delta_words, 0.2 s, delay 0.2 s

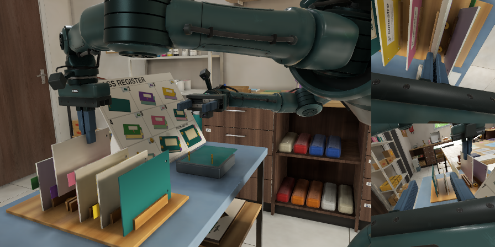R 15 133 805, -45 -1 -89, -89 0 45, 64. L -222 169 653, 0 100 -1, -89 1 46, 3. Base. Camera 322, -1 22 98, 100 3 0

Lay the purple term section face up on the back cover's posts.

R right 0 L right 23 up 90 away 5 cw 25 close 3
